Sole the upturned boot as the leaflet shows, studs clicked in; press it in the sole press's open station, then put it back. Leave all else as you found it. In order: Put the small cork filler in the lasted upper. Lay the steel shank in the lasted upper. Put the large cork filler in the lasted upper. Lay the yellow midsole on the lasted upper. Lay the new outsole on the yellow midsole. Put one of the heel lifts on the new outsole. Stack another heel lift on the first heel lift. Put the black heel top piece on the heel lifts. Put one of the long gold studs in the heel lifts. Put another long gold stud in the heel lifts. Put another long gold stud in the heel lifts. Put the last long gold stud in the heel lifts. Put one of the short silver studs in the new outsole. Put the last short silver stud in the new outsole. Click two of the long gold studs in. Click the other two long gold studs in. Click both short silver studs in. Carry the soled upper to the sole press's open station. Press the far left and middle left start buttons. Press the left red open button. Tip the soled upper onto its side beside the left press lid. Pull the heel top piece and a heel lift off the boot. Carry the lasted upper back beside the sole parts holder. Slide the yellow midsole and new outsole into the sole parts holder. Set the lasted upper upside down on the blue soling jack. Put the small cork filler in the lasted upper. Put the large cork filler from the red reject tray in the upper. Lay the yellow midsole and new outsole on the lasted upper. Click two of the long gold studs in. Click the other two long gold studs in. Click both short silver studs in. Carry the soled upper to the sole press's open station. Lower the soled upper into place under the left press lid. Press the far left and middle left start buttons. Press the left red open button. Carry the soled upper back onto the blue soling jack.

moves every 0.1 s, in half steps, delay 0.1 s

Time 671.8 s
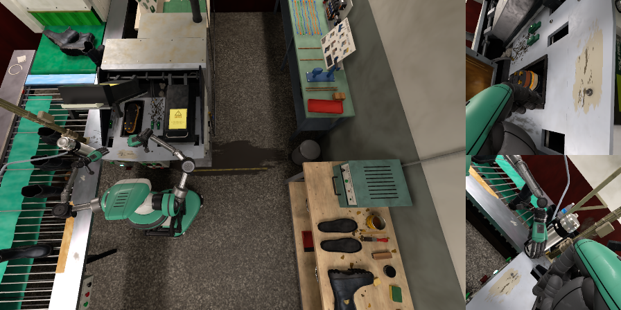C574 R327812350475597506407477472000t521544580i518547624m506544574r490540566l478539559e426810319 L222880346472590532427502432096t516512623i521394624m504394626r487393621l472397603e220823240

B475470585
B476471583
B477472579
B478474575
B479476570
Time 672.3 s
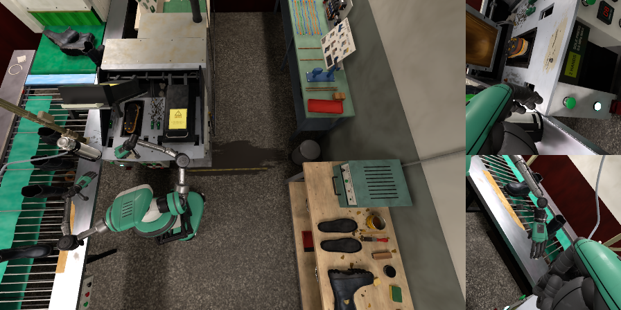C574 R311812329474597499419477446000t521544580i518547624m506544574r490540566l478539559e415810328 L212880294464590523450502413096t516512623i521394624m504394626r487393621l472397603e242823191

B481478564
B483480556
B486483548
B488487539
B491490531
